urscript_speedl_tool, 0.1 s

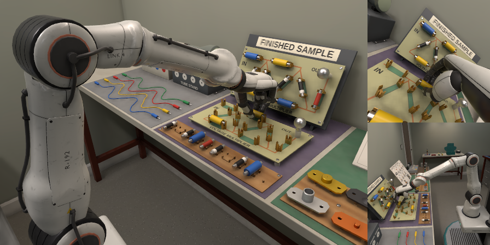R 217 450 855, 23 96 18, 73 -29 62, 19, tips 21 49 176, 34 89 178, 9 89 178, -14 61 79, -31 59 72. Base. Camera 483, -3 49 87, 100 5 0

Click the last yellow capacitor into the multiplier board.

speedl(in_tool([0.013, -0.044, -0.078, 0.10, -0.15, 0.43]), a=5)
rq_move(213)
set_thumb([0.000, -0.013, 0.000])
set_index([0.000, 0.000, 0.000])
set_middle([0.000, 0.000, 0.000])
set_ring([0.000, 0.000, 0.000])
set_little([0.000, 0.000, 0.000])
set_base([0.000, 0.000, 0.00])
